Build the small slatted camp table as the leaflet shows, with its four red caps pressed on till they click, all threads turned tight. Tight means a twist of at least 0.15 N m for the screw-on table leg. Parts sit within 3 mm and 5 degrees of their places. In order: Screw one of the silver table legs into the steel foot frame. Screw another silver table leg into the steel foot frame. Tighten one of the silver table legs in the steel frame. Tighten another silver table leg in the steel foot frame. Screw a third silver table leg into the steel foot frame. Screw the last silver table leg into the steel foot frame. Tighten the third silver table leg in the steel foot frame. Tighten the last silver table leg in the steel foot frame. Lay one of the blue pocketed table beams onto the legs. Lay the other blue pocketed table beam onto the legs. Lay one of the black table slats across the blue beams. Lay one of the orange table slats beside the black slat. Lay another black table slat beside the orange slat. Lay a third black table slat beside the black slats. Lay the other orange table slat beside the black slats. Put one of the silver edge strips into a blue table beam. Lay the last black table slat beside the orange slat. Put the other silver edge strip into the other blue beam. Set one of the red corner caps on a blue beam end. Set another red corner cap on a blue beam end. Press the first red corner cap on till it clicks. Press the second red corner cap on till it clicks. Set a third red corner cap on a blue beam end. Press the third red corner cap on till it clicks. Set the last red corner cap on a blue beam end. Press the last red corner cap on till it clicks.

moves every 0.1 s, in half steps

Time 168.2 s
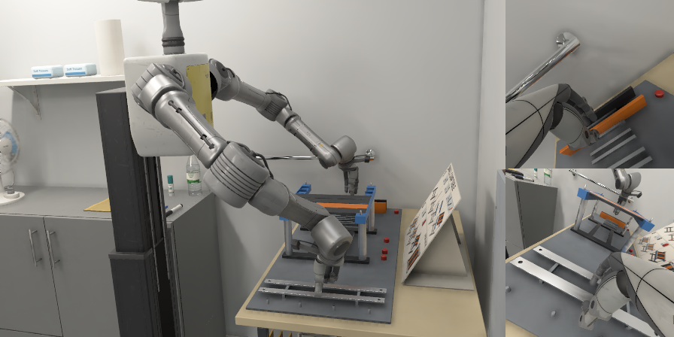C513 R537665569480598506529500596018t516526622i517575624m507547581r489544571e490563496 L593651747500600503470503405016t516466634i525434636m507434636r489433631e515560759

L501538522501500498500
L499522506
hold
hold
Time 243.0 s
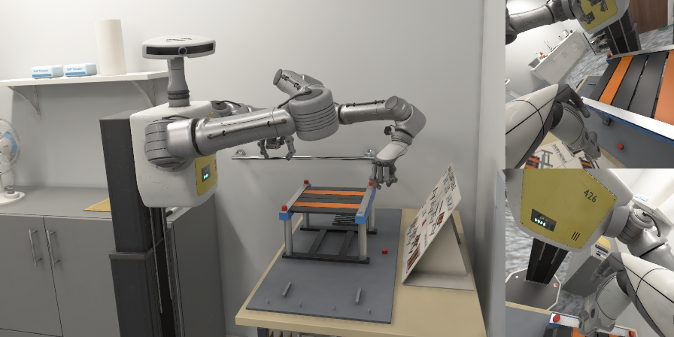C513 R515587640500600500416500554039t513513628i516589630m507547580r489543571e534542544 L600620642498600500578501562017t516473622i517426623m507453580r489456571e557566712

L522620474499490496500e506562455
L507630494499490496500e497568478
L499634504499492496500e490572486
L495630503499494496500e489570482
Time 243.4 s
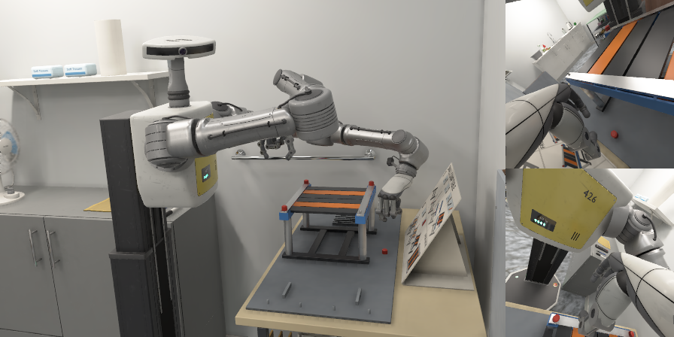C513 R515587641500600500416500554039t513513628i516589630m507547580r489543571e534542544 L603647640499600500575501566017t516473622i517426623m507453580r489456571e557579705

L486614503499496496500
L481590505
L483566506501498498500
L488544503
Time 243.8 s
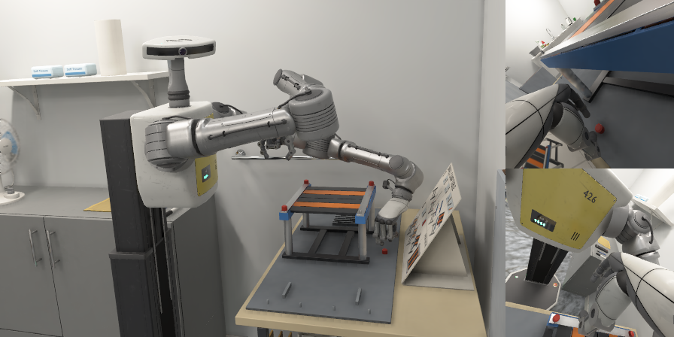C513 R516587641500600500416500554039t513513628i516589630m507547580r489543571e534542544 L600663640500600500574500568017t516473622i517426623m507453580r489456571e554590704

L494522501
hold
hold
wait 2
L496510499t500497500i500503500
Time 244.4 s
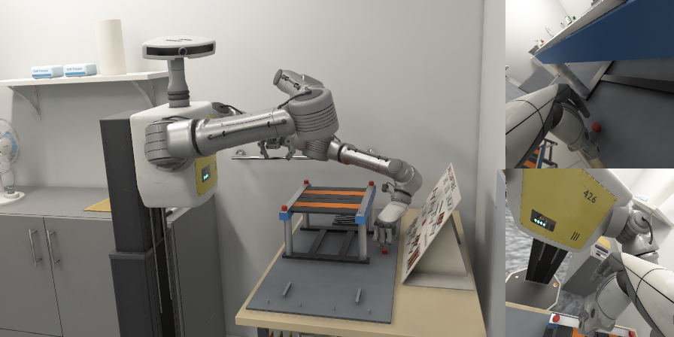C513 R515587641500600500416500554039t513513628i516589630m507547580r489543571e534542544 L600666641500600500573499568017t516473622i517426623m507453580r489456571e554592704

L496522499t501495500i501505500
L496524499
L498516499t501495500i501505500
L498508500500500500500t501495500i500504500
